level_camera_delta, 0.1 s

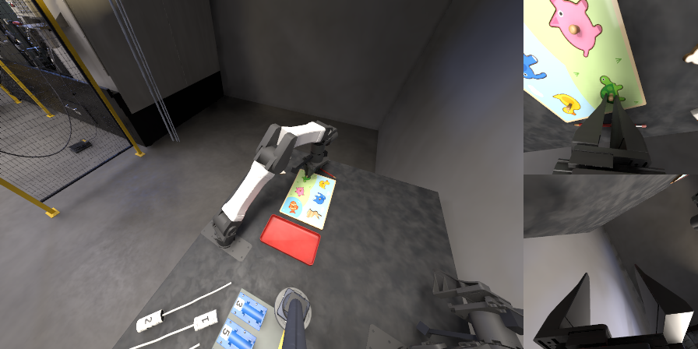R 501 531 108, 41 14 90, -86 -28 43, 75. L 221 621 569, 16 98 7, -47 2 88, 13. Camera 1495, 0 73 68, 100 0 0

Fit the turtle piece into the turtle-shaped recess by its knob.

L501501498499500500513
